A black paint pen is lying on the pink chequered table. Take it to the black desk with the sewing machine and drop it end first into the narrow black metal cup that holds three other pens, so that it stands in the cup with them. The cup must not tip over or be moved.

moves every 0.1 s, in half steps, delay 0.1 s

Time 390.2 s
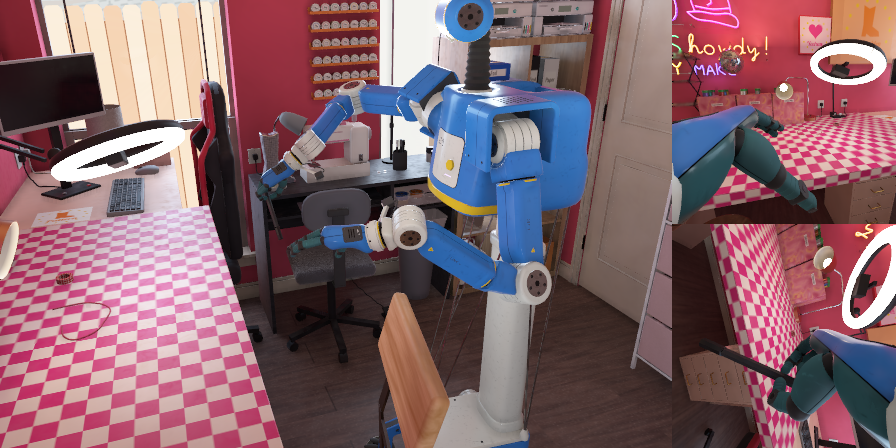C522 R443639658461587531426490433003t519532606i519556608m506545563e516574730 L488625533444565551582535545096t515512623i521394624m504394625e605647531

B493461500
B495469500
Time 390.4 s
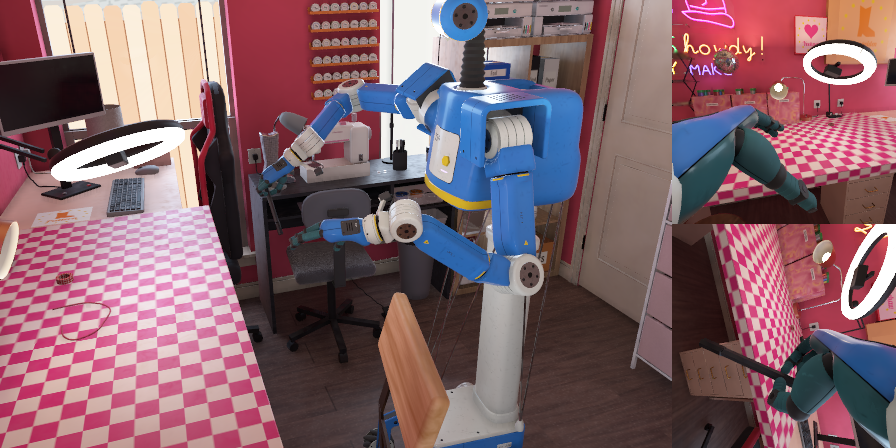C522 R442639665461587531426490433003t519532606i519556608m506545563e516574734 L488626539444565551582535545096t515512623i521394624m504394625e604647535

B497476500
B498485500
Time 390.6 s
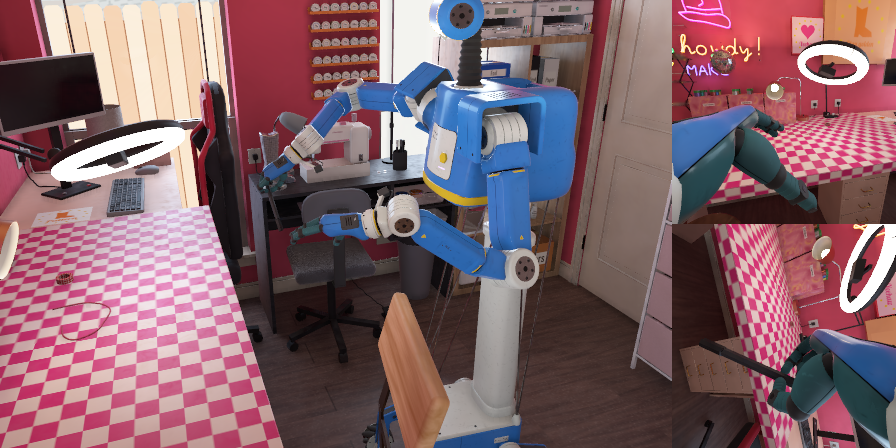C522 R442639671461587531426490433003t519532606i519556608m506545563e515574741 L487625546444565551582535545096t515512623i521394624m504394625e604647542

B499493500
B500495497
